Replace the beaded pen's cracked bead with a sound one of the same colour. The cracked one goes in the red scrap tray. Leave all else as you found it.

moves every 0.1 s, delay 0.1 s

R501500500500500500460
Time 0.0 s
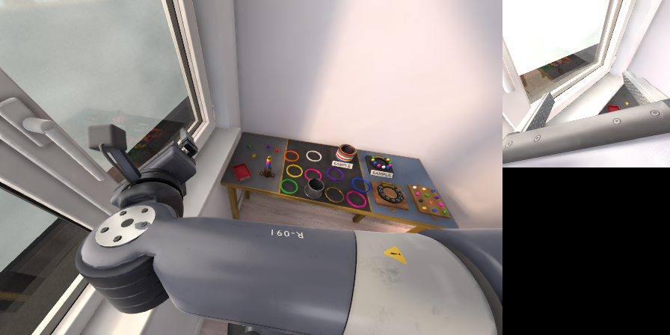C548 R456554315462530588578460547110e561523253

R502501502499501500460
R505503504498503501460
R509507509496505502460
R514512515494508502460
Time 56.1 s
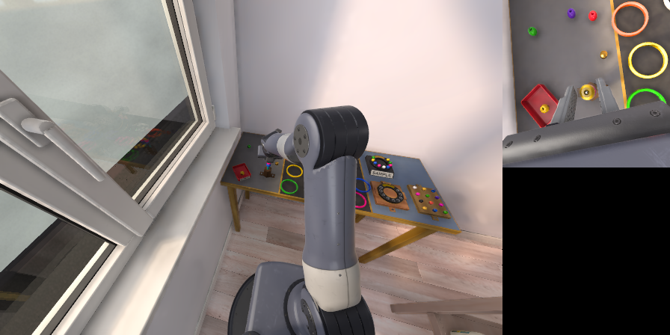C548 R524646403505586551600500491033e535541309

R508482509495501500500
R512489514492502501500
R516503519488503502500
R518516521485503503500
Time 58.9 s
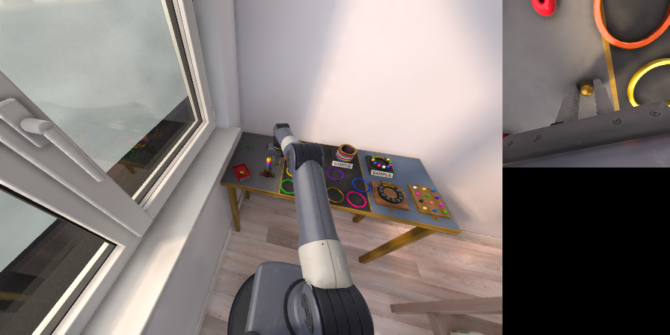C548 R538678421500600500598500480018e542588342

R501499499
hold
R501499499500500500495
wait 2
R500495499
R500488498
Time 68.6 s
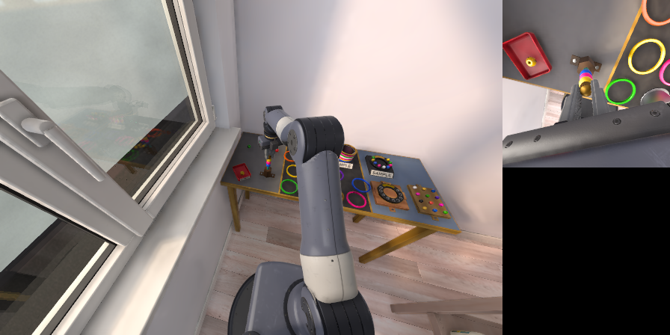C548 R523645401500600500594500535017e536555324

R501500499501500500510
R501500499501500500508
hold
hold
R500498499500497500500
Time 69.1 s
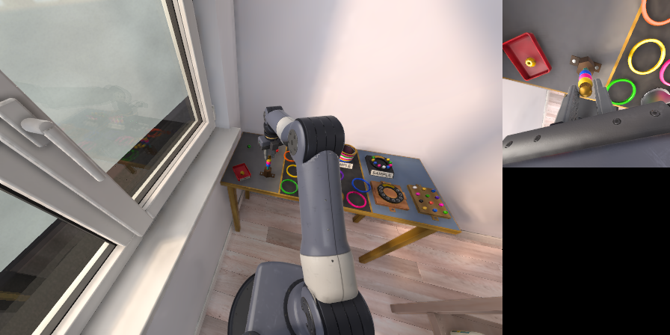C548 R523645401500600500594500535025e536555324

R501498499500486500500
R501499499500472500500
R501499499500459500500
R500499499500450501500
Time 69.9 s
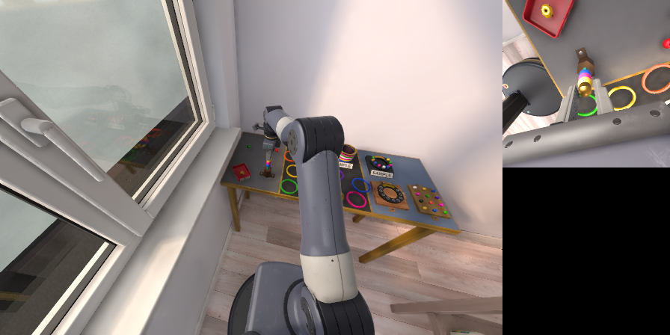C548 R523645401500600500511500599025e536554324

R501499499499445501500
R501499499500445501500
R500499499500445500500
R500499499500446500500
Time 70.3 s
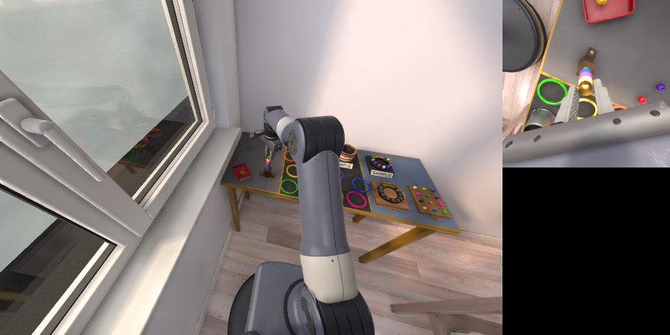C548 R523645401500600500434500575025e536555324

R500499499500446501500
R501499499500445501500
R501499499500446500500
R501499499500445500500
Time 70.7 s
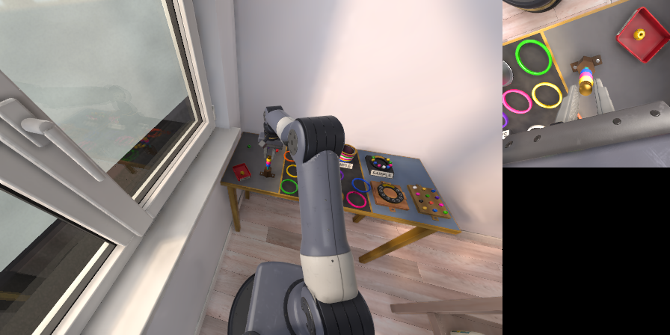C548 R523645401500600500400500503025e536555324

R501499499499445500500
R501499499499447500500
R500499498500461500500
R500499498500474501500
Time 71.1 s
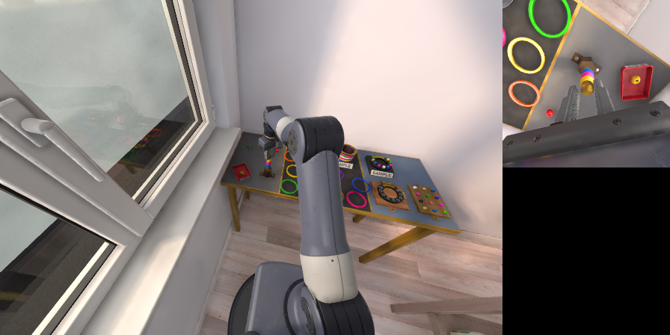C548 R523645401500600500428500431025e536555324

R501499499500481501500
R501499499500482500500
R501499499500482500500
R500499499500480500500
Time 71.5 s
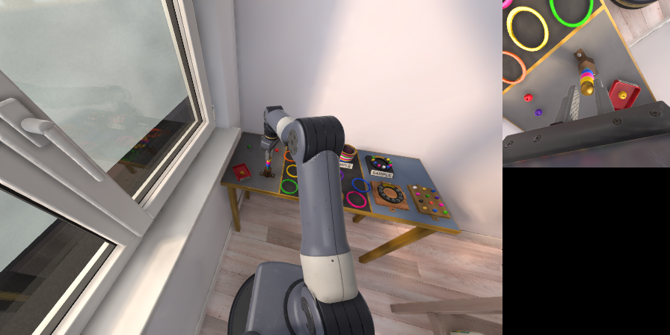C548 R523645401500600500452500412025e536555324

R501499499500467500500
R501499498500453500500
R501499498500448501500
R500499499500446501500
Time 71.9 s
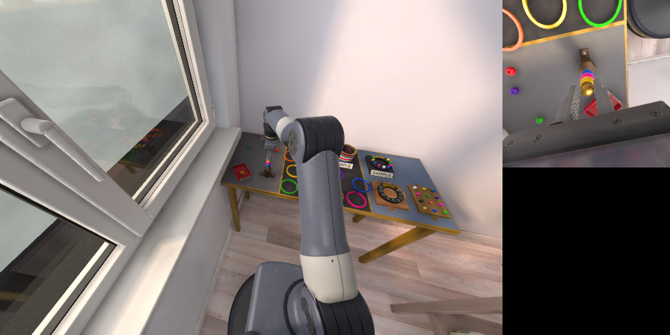C548 R523645401500600500497500400025e536555324

R501499500500445500500
R501499499500446500500
R500499499500446500500
R500499499500446501500
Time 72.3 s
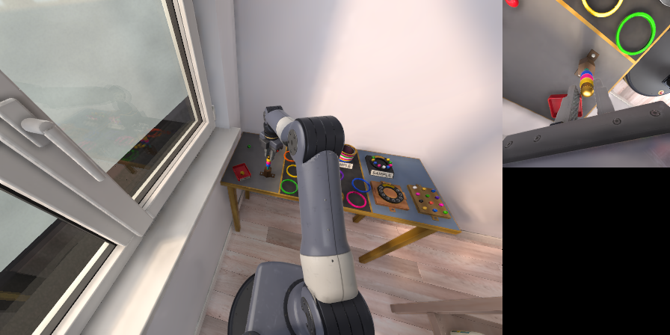C548 R523645401500600500578500437025e536555324

R501499499499455501500
R501499499500465500500
R501499498500480500500
hold
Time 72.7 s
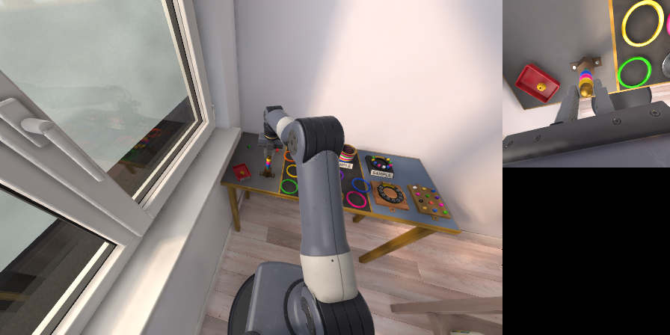C548 R523645401500600500600500494025e536555324

R501499499
R500499499500500500488
hold
hold
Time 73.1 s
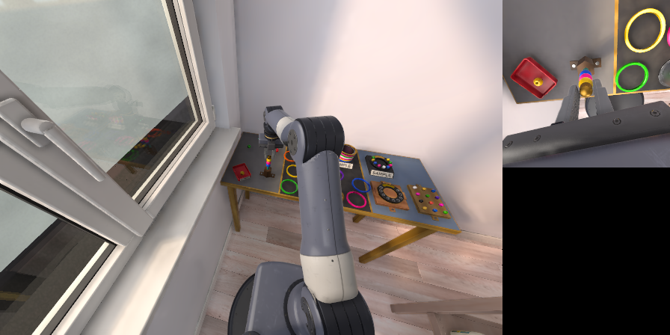C548 R523645401500600500600500496018e536555324

R501499499
R501499499500503500500
R501499499501514500495
R501499499501528500500
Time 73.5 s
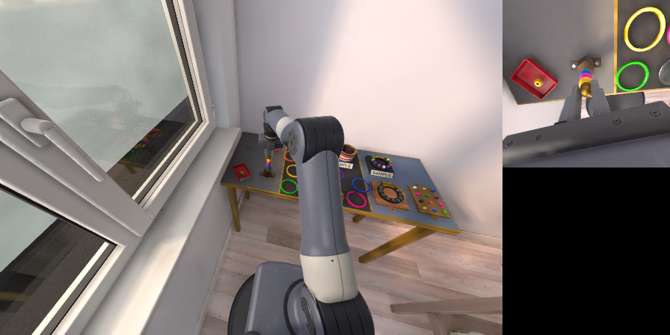C548 R523645401500600500599500486018e536555324

R501499499501541500500
R501499499501549500500
R500499499501553499500
R500499500500554499500
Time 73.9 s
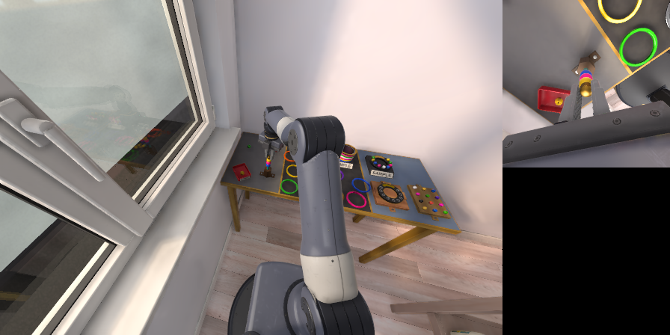C548 R523645401500600500567500426018e536555324

R501499500500555500500
R501499499501554500500
R501499499501554499500
R500499499501551499500
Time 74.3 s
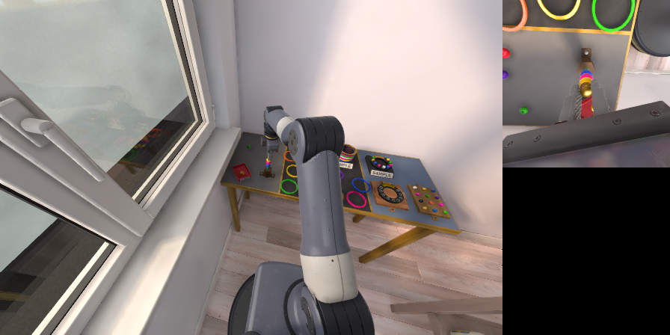C548 R523645401500600499490499401018e536555324

R501499499501539499500
R501499500501525499500
R501499500501519500500
R501499500501518500500
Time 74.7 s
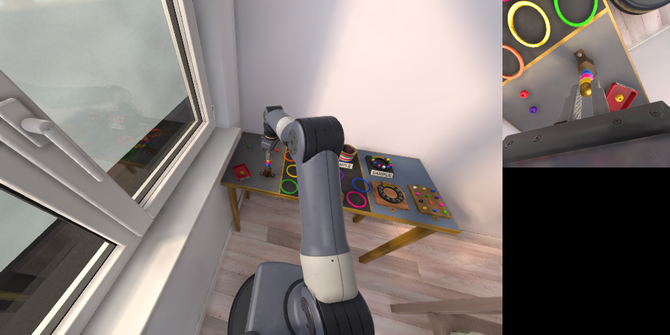C548 R523645401500600499447499415018e536555324

R501499500501518500500
R501499500501520499500
R501499499501533499500
R501499499501547499500
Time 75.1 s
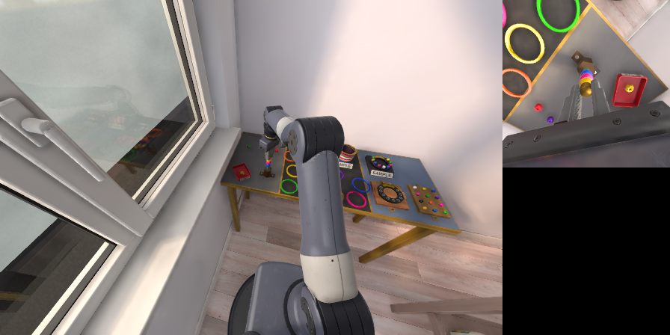C548 R523645401500600499419499441018e536555324

R501499500501553499500
R501499500501551499500
R501499500501538499500
R501499500501525499500
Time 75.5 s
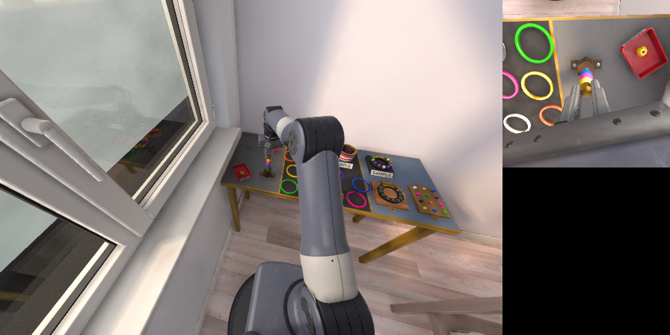C548 R523645401499600499400499509018e536555324

R502499499501519499500
R502499499501518499500
R502499500501518499500
R501499500500521499500
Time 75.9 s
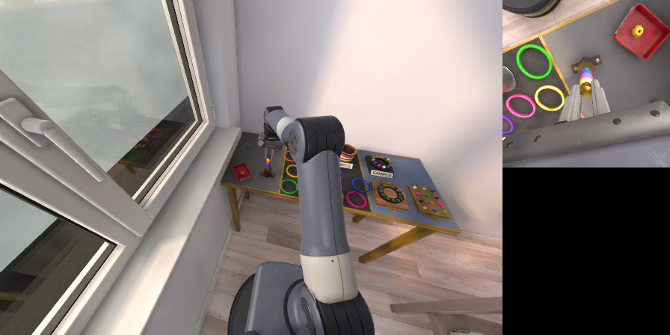C548 R523645401499600500406499533018e536555324

R501499499500533499500
R501499499501547499500
R502499499501553499500
R502499499500551499500
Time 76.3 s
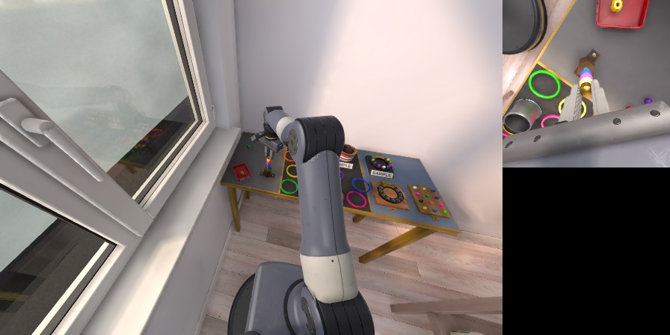C548 R523645401500600500448500585018e536555324

R501499499500538499500
R501498499500525499500
R501498499500520500500
R501498499500518500500
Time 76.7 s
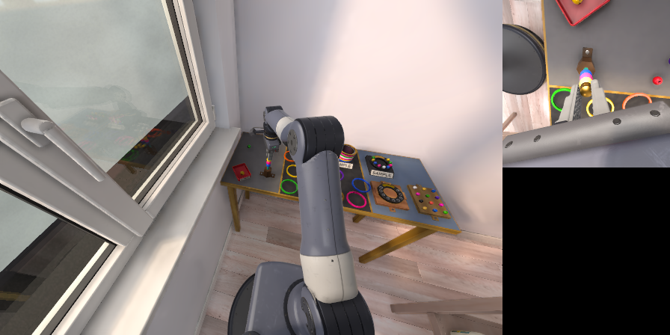C548 R523645401500600500491500600018e536555324

R501498499501518500500
R501499499501520499500
R501499499500533499500
R501499499500547500500
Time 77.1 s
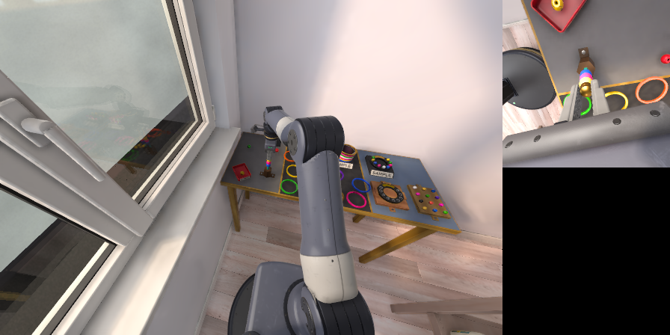C548 R523645401500600500528500596018e536555324

R501499499501553500500
R501498499501553499500
R501498499501545499500
R501499499501535499500
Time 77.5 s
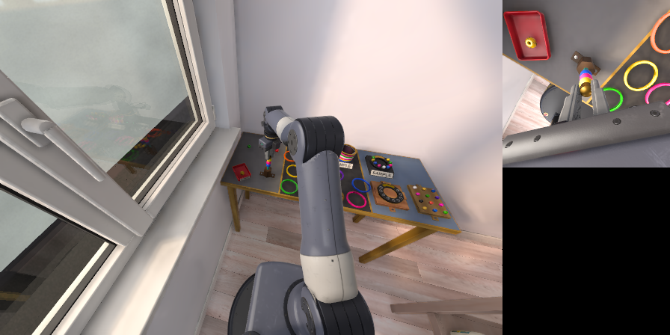C548 R523645401500600500586500551018e536555324

R501499499501520500500
hold
hold
R501499499500500500510
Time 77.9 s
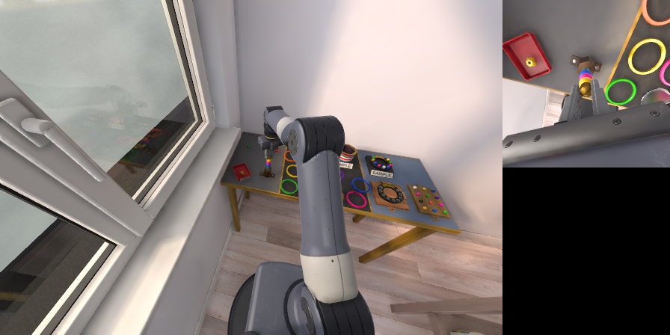C548 R523645401500600500594500535018e536555324

R501499499500500500507
hold
hold
R500499499500498500500
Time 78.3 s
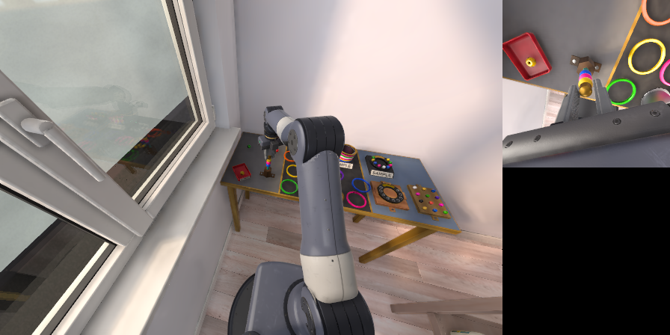C548 R523645401500600500594500535025e536555324

R500499499500486500500
R501499499500472500500
R501499498500459500500
R501499499500450500500
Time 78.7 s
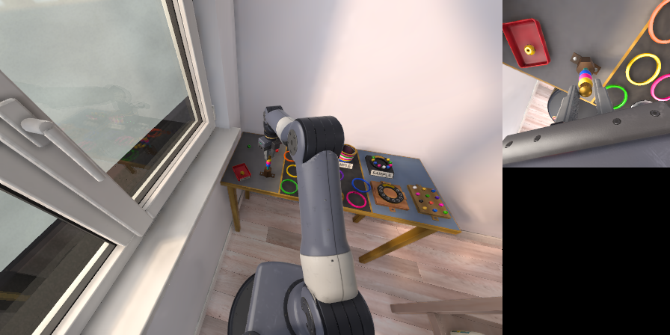C548 R523645401500600500574500568025e536555324

R500499499500446501500
R500499499500445501500
R501499499500446501500
R501499499500447500500
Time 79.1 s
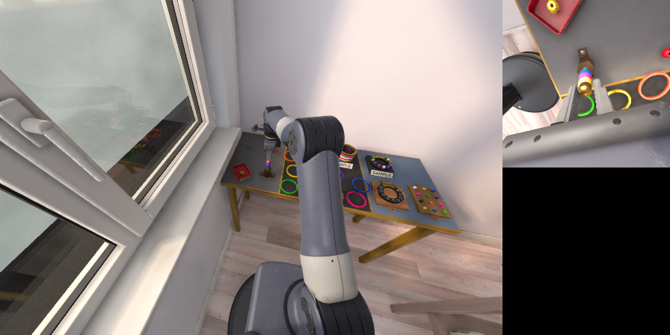C548 R523645401500600500501500600025e536555324

R501499499500445500500
R500498499499445500500
R501498499499446501500
R501499498500445501500
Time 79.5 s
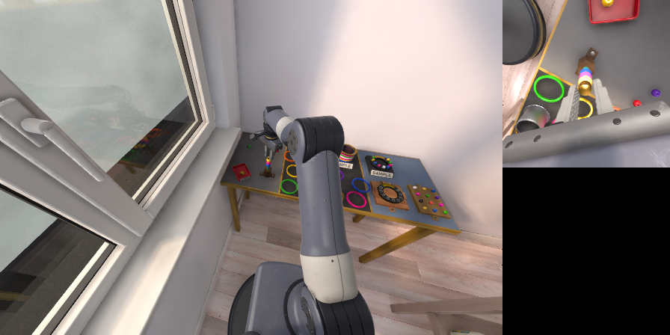C548 R523645401500600500427500569025e536555324

R501500498500445500500
R500499499500445500500
R500499499499445501500
R501499499499445501500
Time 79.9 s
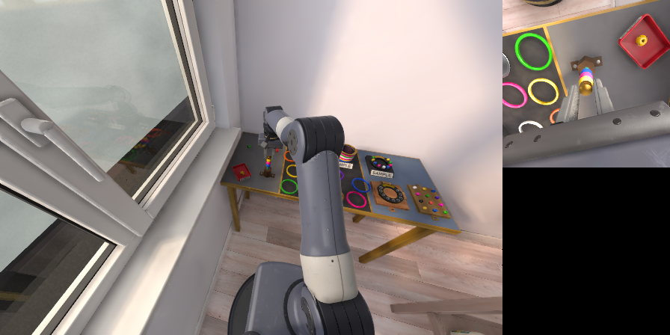C548 R523645401500600500400500502025e536555324

R501499499500446500500
R501499499500445500500
R501499498500446500500
R501499499500446501500
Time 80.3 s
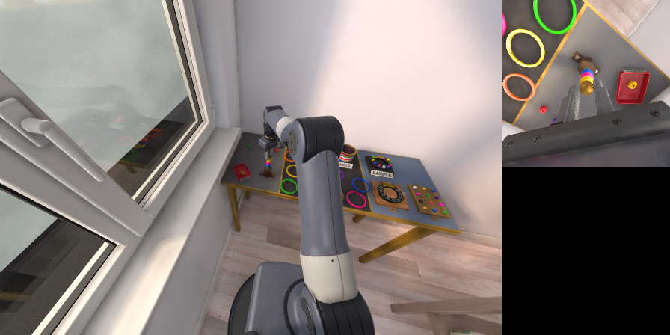C548 R523645401500600500431500428025e536555324

R500499499500445501500
R500499499500446500500
R501499499500446500500
R501499499500449500500
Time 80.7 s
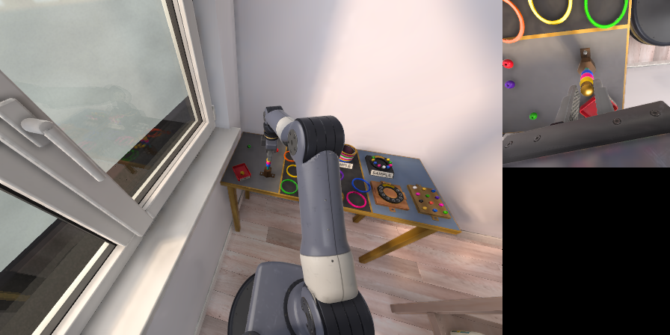C548 R523645401500600500506500400025e536555324

R501499499500461500500
R500499499500474500500
R500499499500481500500
R501499498500482500500
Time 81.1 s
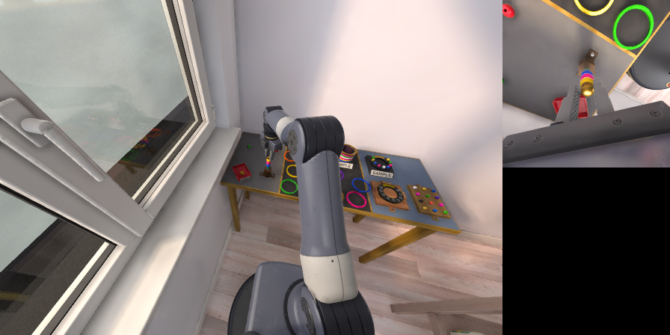C548 R523645401500600500559500419025e536555324

R501499498500482501500
R501499499500480501500
R501499499500468500500
R500499499500455500500
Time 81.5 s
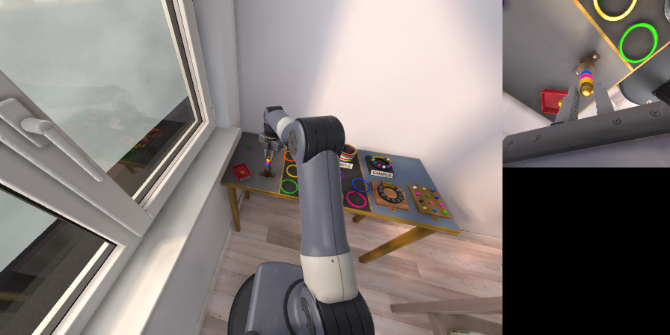C548 R523645401500600500585500447025e536555324

R500498499500457500500
R501499499500465500500
R501499499500480500500
R501499499500493500500
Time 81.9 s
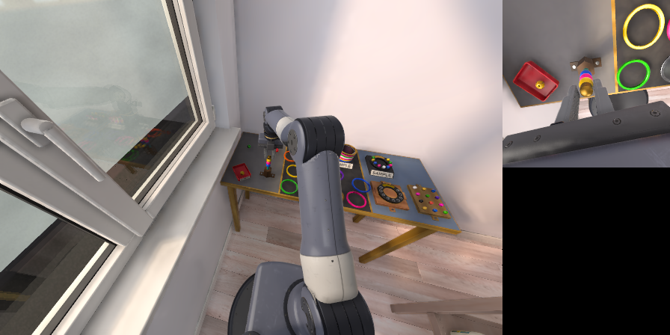C548 R523645401500600500600500494025e536555324

hold
R501499499500501500489
hold
hold
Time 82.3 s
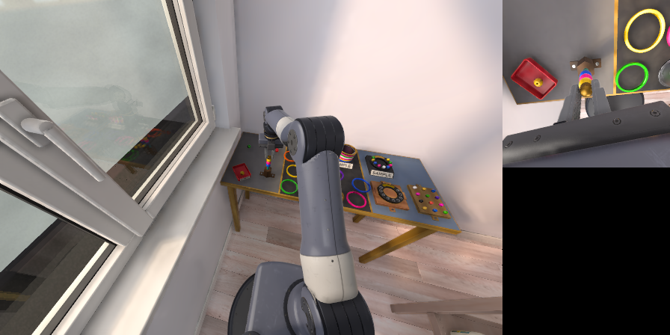C548 R523645401500600500600500495018e536555324

hold
R500499498500502500500
R500499498500512500495
R500499499500525500500
R501499499500538500500
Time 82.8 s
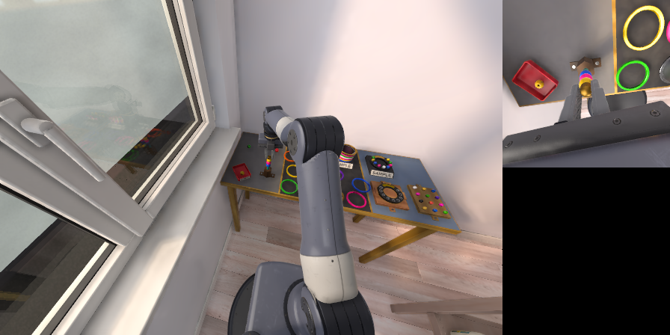C548 R523645401501600500598499481018e536555324

R501499499501546500500
R500499499501550500500
R500499499501550500500
R500499499501551500500
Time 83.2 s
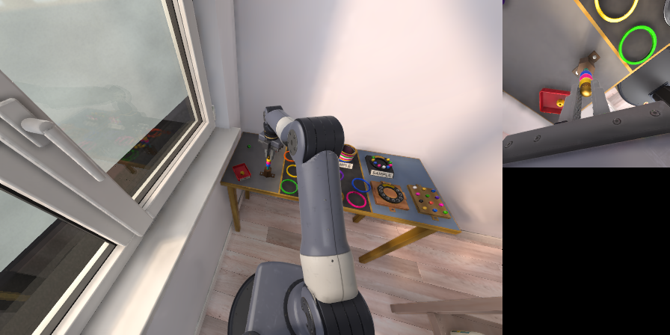C548 R523645401500600500563499423018e536555324

R500499499501548500500
R500499500501537500500
R500499500501523500500
R501499500501518500500
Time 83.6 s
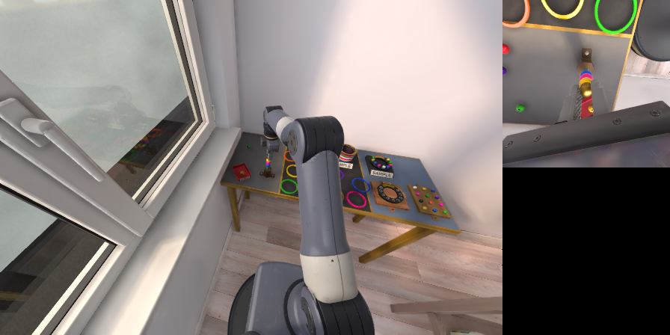C548 R523645401500600499507499400018e536555324

R501499500501516500500
R501499500501516500500
R500499500502517500500
R500499500502517500500
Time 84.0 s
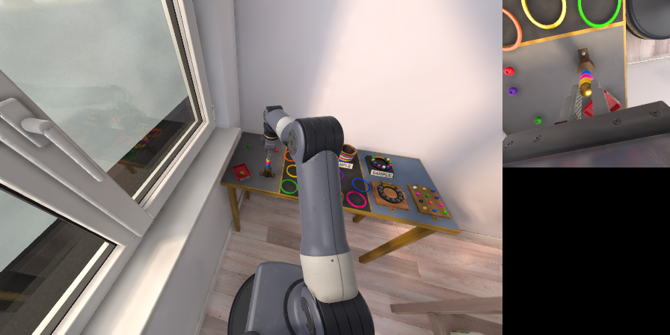C548 R523645401500600499481499402018e536555324

R501499500501516500500
R501499500501516500500
R501499500501517500500
R501499500501516499500
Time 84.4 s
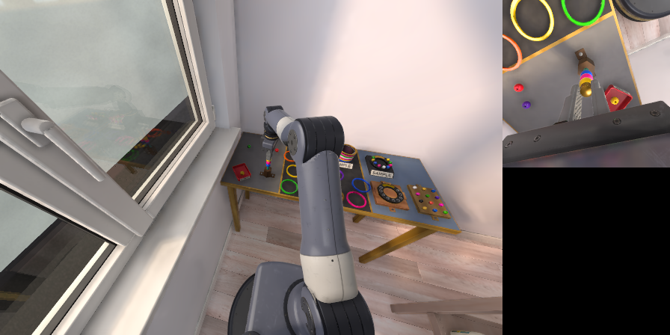C548 R523645401500600499460499408018e536555324

R501499500501518499500
R501499500501531499500
R501499500501541499500
R501499500501531499500
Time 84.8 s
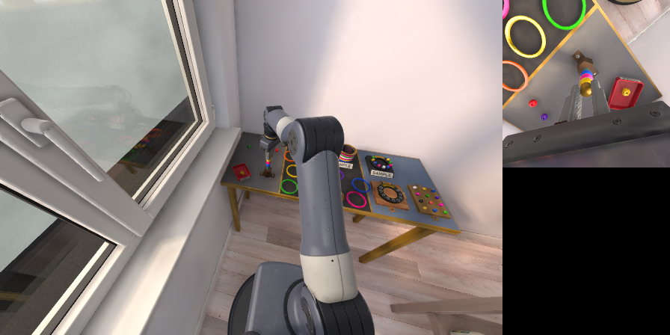C548 R523645401500600499431499428018e536555324

R501499500501518499500
R501499500501511499500
R501499500501510499500
R501499500501510499500
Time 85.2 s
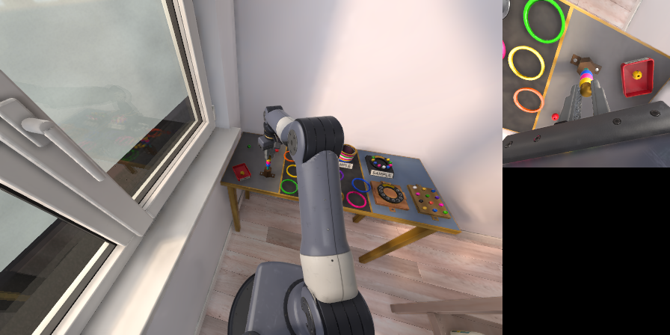C548 R523645401500600499409499458018e536555324

R501499500501511499500
R501499500501520499500
R502499500501529499500
R502499500501533499500
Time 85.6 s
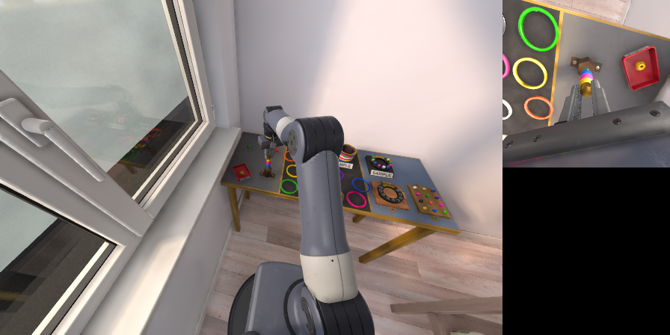C548 R523645401500600499402500483018e536555324

R502499500501532499500
R502499500501525499500
R502499499501515499500
R502499499501512499500
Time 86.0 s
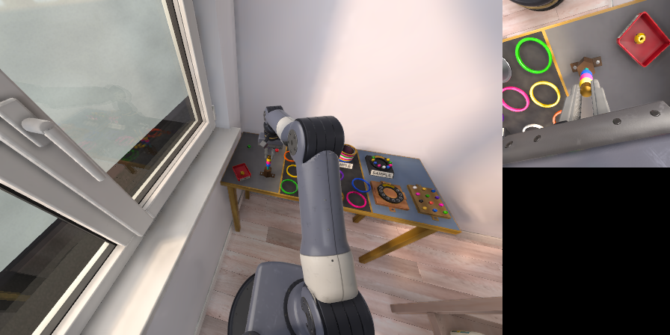C548 R523645401499600500403499524018e536555324

R502499500501511499500
R502499500500511499500
R502499500500513499500
R502499499501520499500
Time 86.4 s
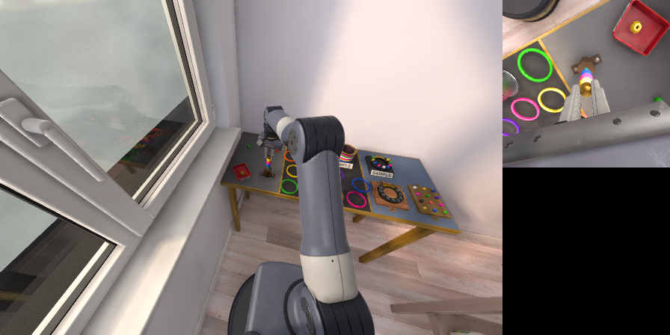C548 R523645401499600500409500541018e536555324

R502499499501527499500
R502499499500523499500
R502499500500516499500
R502499499500512499500
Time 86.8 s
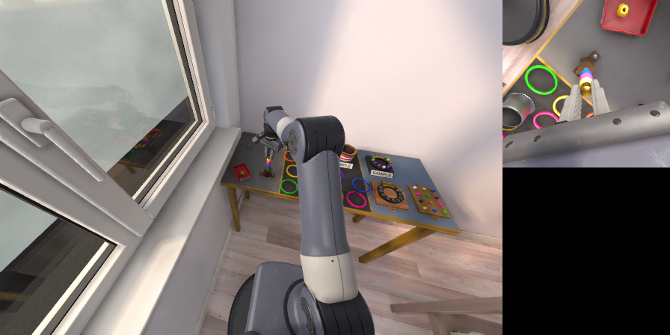C548 R523645401499600500427500569018e536555324

R502499499500511499500
R502499499500511499500
R502499499500513499500
R502499499500521499500
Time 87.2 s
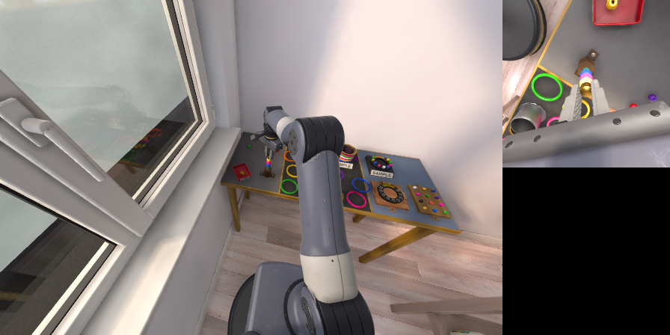C548 R523645401500600500439500579018e536555324

R502499499500529499500
R502499499500532499500
R502499499501534499500
R502499499501534499500
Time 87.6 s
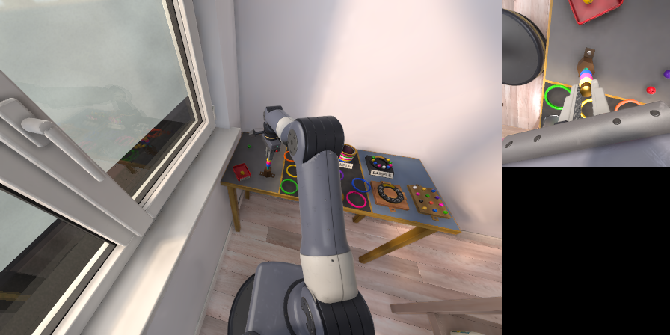C548 R523645401500600500475500597018e536555324

R502499499500532499500
R501499499500524500500
R501499499501516500500
R501499499500512500500
